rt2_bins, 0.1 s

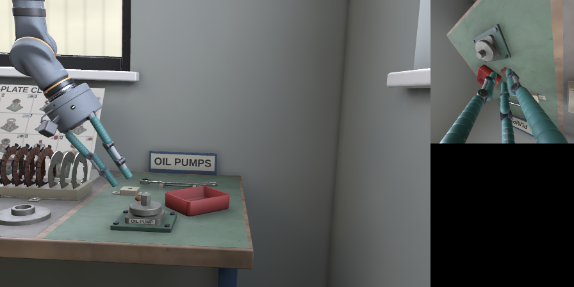R 532 -166 946, 12 -55 -82, -31 77 -56, 27. Base. Camera -308 -371 1129, 99 1 -13, 1 -100 4

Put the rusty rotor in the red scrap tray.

0 131 130 126 118 150 156 200 128 128 128
